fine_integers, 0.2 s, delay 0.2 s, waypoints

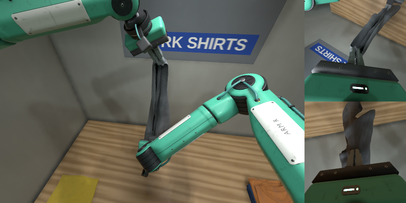R 522 16 1161, 75 -6 -66, 7 100 0, 4. L 571 1 1561, 39 -42 -82, 7 90 -43, 4. Base. Head 3 40. Camera 142 5 1744, 76 4 -65, 5 -100 0
52236,1563,116080,804,22910,-416,367,57090,117,156104,-335,26645,-6217,403,0,0,0,496,7013

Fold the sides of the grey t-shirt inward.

51161,713,117144,837,23000,-341,607,57078,160,156148,-304,26703,-6102,0,-13,17,8,499,7013
